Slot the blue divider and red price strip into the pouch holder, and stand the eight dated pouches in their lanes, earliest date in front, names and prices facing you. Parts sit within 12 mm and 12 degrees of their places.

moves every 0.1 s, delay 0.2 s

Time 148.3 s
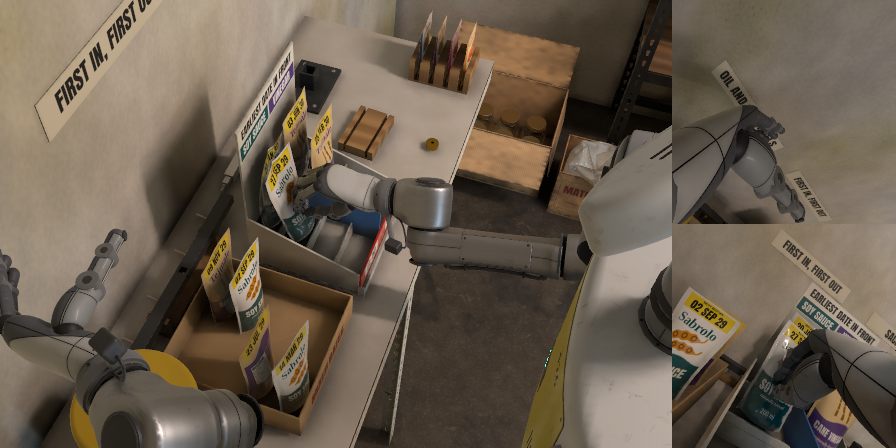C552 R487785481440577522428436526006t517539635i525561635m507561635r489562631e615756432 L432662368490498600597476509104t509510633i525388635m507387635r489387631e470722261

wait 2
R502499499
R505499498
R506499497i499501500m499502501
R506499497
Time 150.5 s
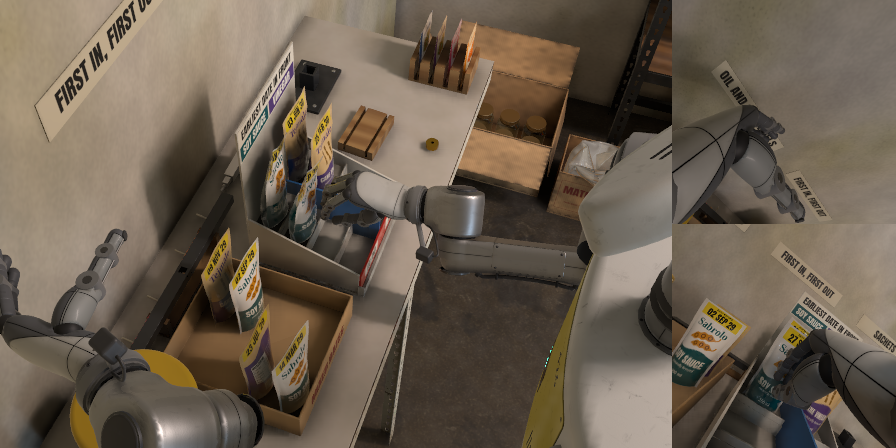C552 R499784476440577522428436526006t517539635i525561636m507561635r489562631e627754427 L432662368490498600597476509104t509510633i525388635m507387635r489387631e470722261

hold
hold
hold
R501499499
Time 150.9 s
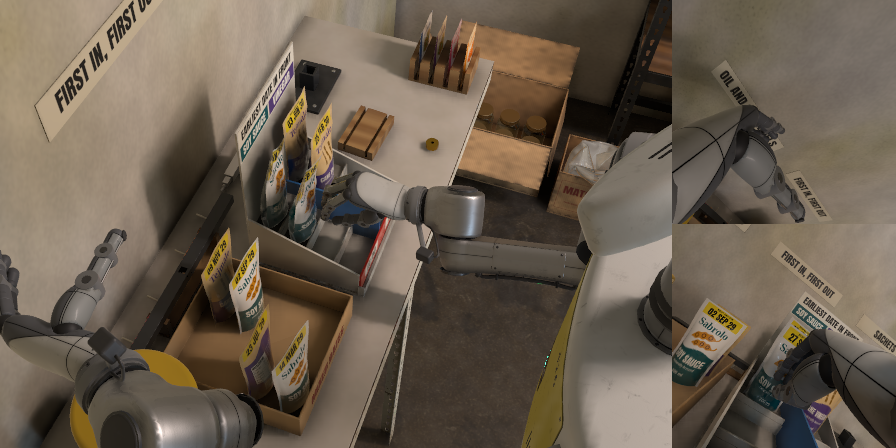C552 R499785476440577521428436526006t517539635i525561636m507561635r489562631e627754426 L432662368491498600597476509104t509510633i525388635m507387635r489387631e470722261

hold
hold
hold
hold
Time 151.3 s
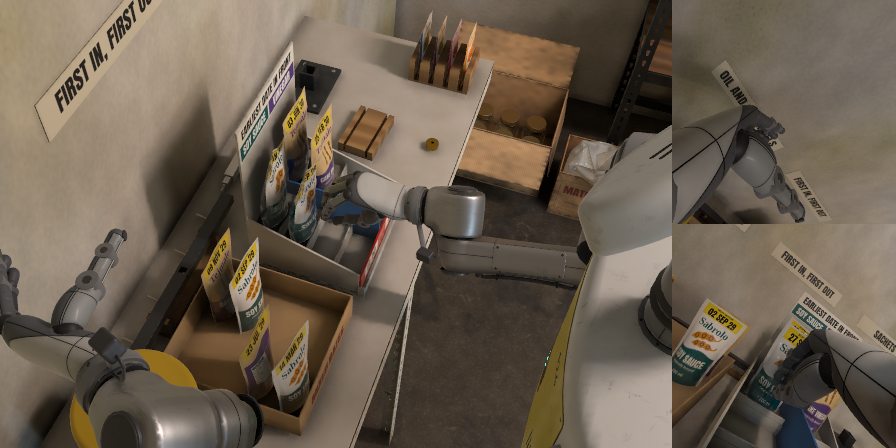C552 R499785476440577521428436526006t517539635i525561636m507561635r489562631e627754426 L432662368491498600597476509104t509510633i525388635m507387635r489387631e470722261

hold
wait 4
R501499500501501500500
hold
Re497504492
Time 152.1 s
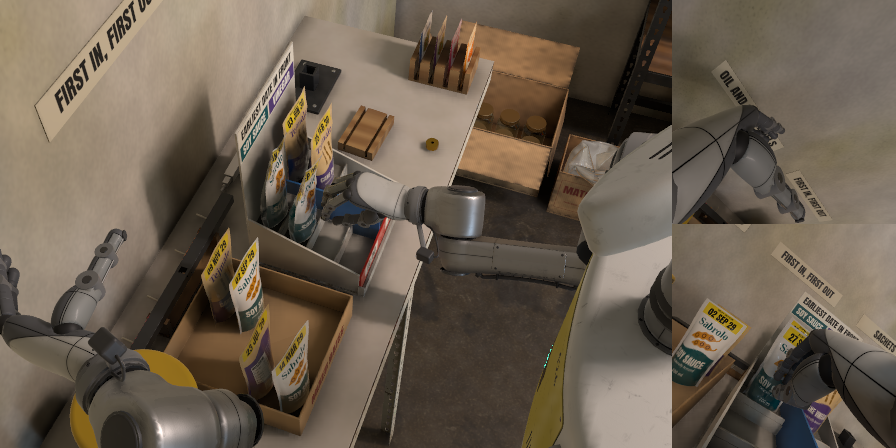C552 R499785476440577522428436526006t517539635i525561636m507561635r489562631e627754426 L432662368490498600597476509104t509510633i525388635m507387635r489387631e470722261

Re496505489
Re496505490
R501498499500500500500e495505489
Re494506488
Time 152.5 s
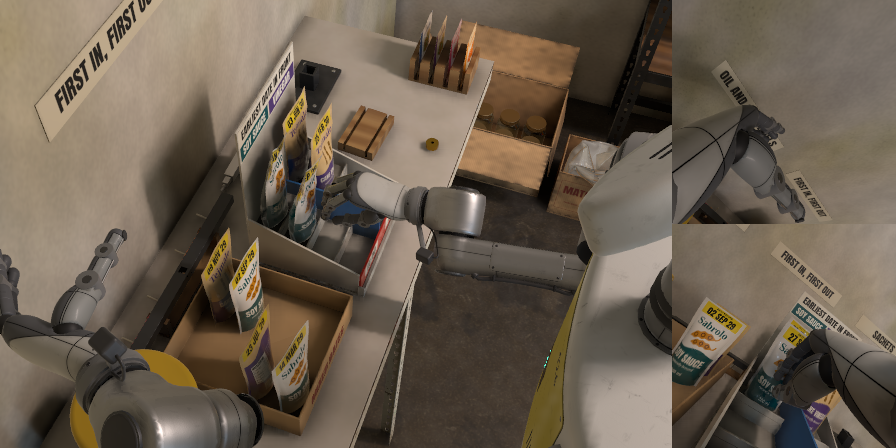C552 R499785476440577522428436526006t517539635i525561636m507562635r489562631e626756422 L432662368490498600597476509104t509510633i525388635m507387635r489387631e470722261

Re493506486
R501499499e493506488
Re495503494
hold
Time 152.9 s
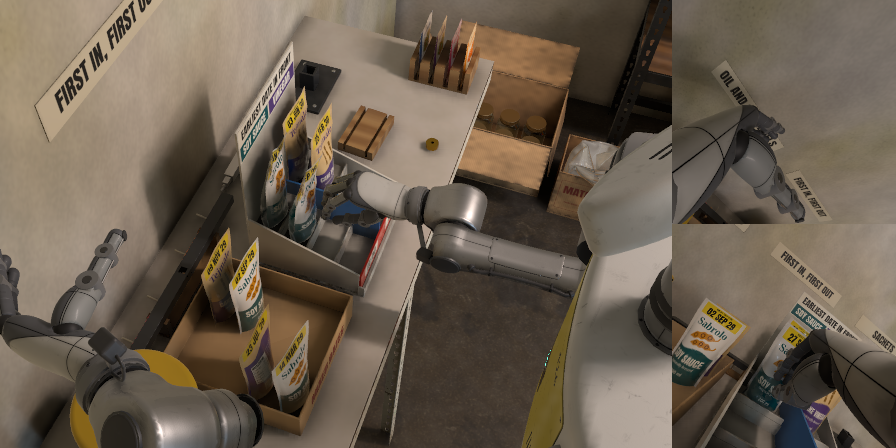C552 R499784476439576522428436526006t517539635i525561636m507562635r489562631e624758417 L432662368490498600597476509104t509510633i525388635m507387635r489387631e470722261

hold
hold
hold
R501489500t500498500i500503500m500503500r500503500
R500476500499499500500t499494500i500506500m500506500r500506500
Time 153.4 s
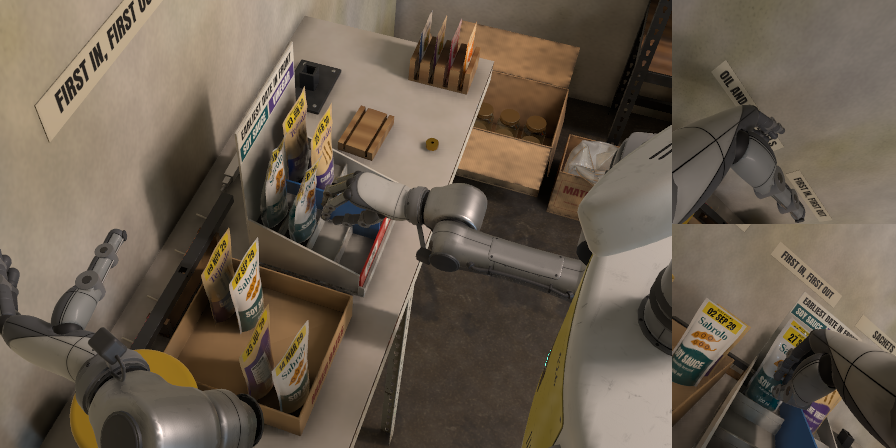C552 R499784476440577522428436526006t517539635i525561636m507562635r489562631e624758416 L432662368490498600597476509104t509510633i525388635m507387635r489387631e470722261

R501460500t499491500i500509500m500509500r500509500
R500449499t498489500i500511500m500511501r500510500
R496452496497500500500t498489500i500511500m500511501r500510500
R489463491493500500500t498489500i500511500m500511500r500511500
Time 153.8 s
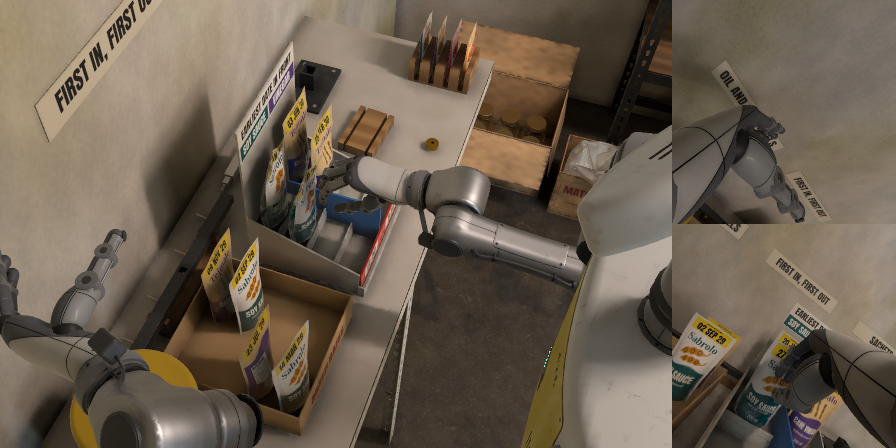C552 R499766475440577521428436526027t515529635i525572635m507573635r489573631e625757420 L432662368491498600597476509104t509510633i525388635m507387635r489387631e470722261

R476477483488500498500t499491500i500509500m500508500r500509500
R464488475485500496500
R452496466487499492500
R445501460491498488500
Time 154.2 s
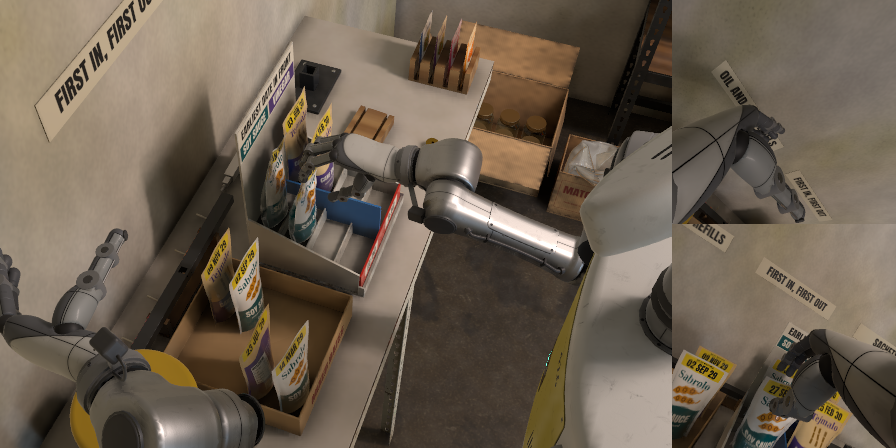C552 R489759468442581508426444536046t513519635i525582636m507582636r489583632e613760424 L432662368490498600597476509104t509510633i525388635m507387635r489387631e470722261

R446507460499498485500
R452512463506499485500
R465516471509499487500e457500498
R478518480509500491500e476498504
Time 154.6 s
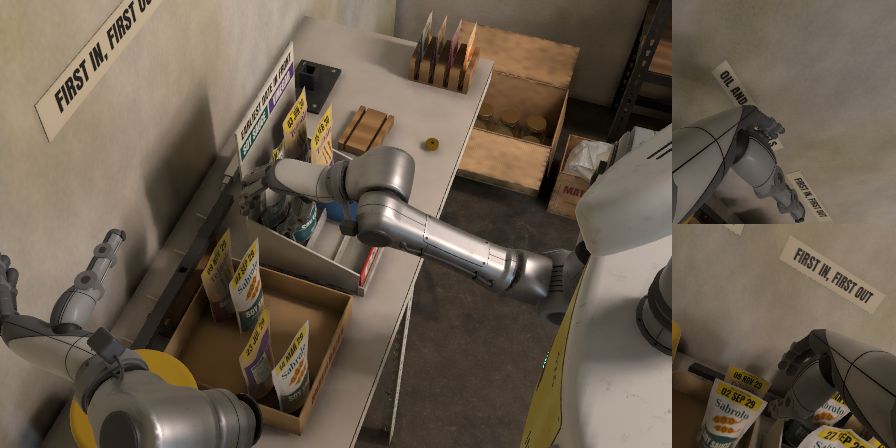C552 R467762452460592504415461536048t513519635i525583636m507582636r489583632e585763421 L432662368490498600597475509104t509510633i525388635m507387635r489387631e470722261

R491516491505500495500
R498511498
R501505500
hold
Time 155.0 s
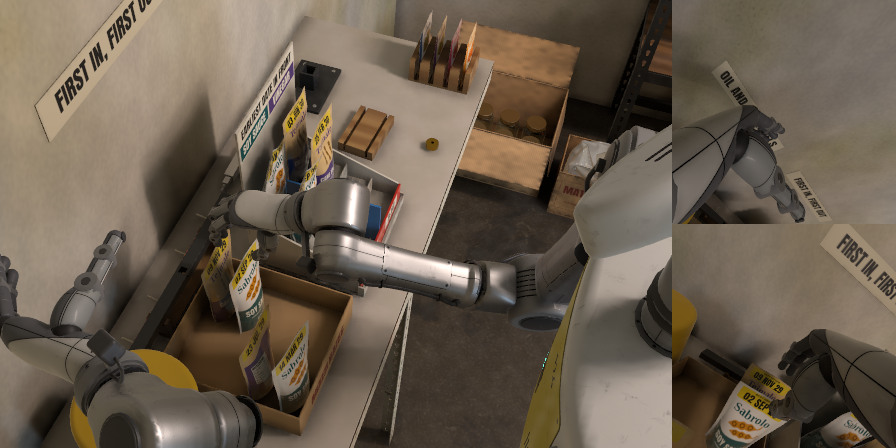C552 R461769447469594512412467533048t513519635i525583636m507582636r489583632e579763422 L432662368490498600597476509104t509510633i525388635m507387635r489387631e470722261

hold
R501507500t501505500i500498500m500498500r500498500
R501516501t501508500i500495500m500494500r500495500
R502524500i500495500r500495500
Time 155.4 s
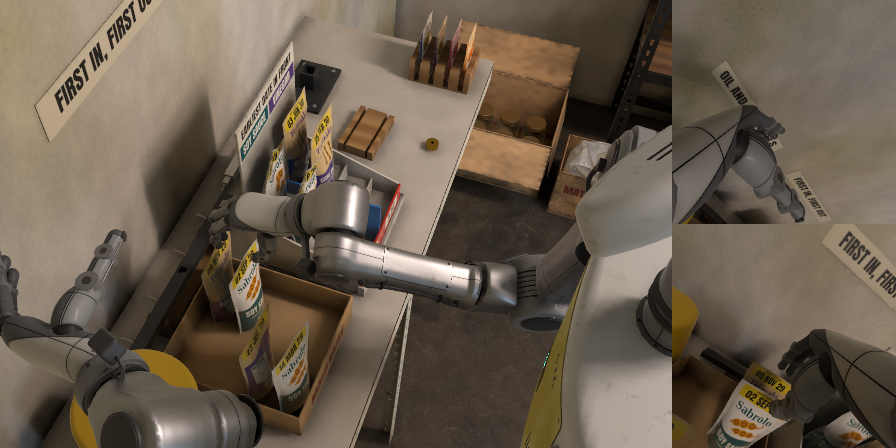C552 R461771447469594512412467533047t513519635i525583636m507582636r489583632e580763421 L432662367490498600597476509104t509510633i525388635m507387635r489387631e470722261

R502528500t501506500i500495500m500494500r500495500e509500499
R502530499t501505500i500495500m500494500r500495500e510499505
R503531500t501505500i500495500m500494500r500495500e508500504
R503526500t501505500i500495500m500494500r500495500
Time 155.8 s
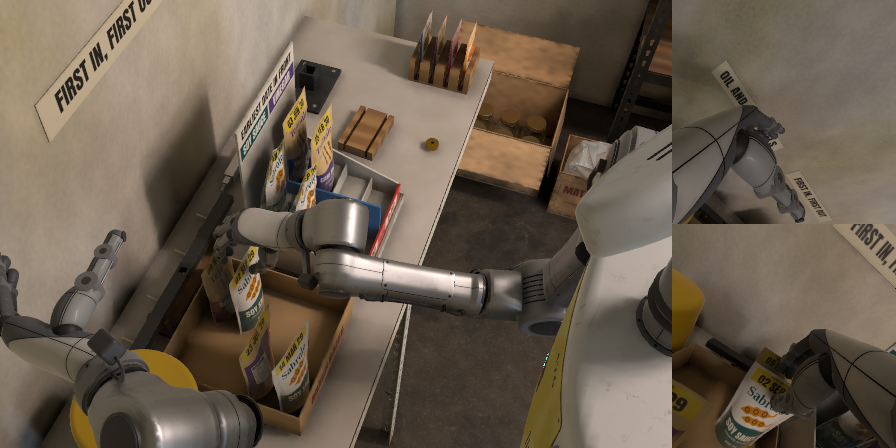C552 R461783447469594512412467533031t515528635i525576636m507574636r489576632e584763421 L432662367490498600597476509104t509510633i525388635m507387635r489387631e470722261

R502519500t501505500i500494500m500494500r500495500
R501510499t501505500i500494500m500494500r500495500
Rt501505500i500494500m500494500r500494500
Rt501505500i500494500m500493499r500494500
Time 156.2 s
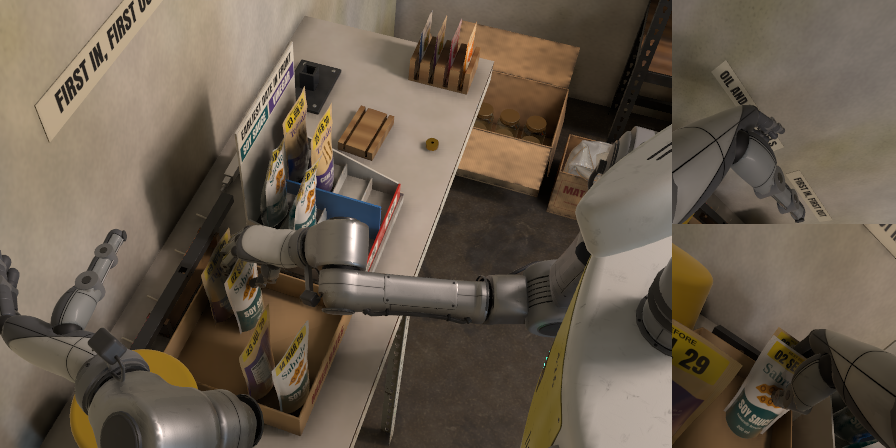C552 R462792447469594512412467533019t516534635i525570636m507567636r489570632e586764419 L432662368490498600597476509104t509510633i525388635m507387635r489387631e470722261

Rt501506500i500493500m500493499r500494500
Rt501506499i499493499m500493499r500494500
Rt501503499i499492499m500493499r500494500
Ri499492499m500493499r500494500
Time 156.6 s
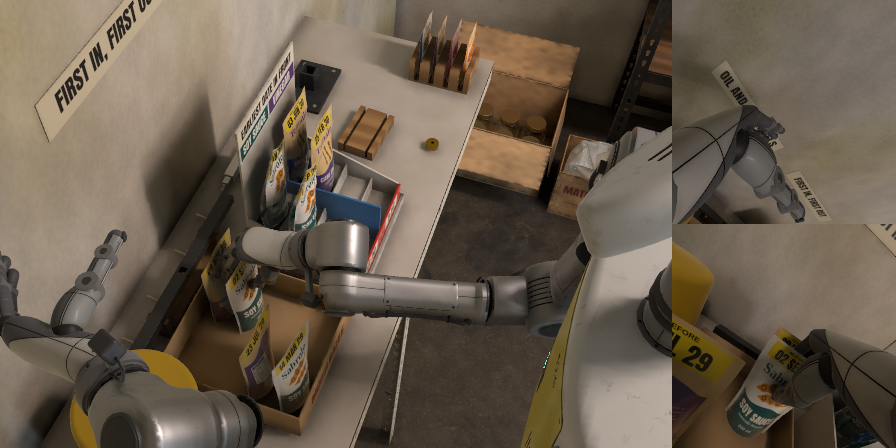C552 R462792447469594512412466533011t516536635i525564636m507562636r489563632e586764419 L432662368490498600597476509104t509510633i525388635m507387635r489387631e470722261

Rm500493499r500494500
Ri500492499m500493499r500494500
Rt501504499i500492499m499493499r500494499
Ri500492498
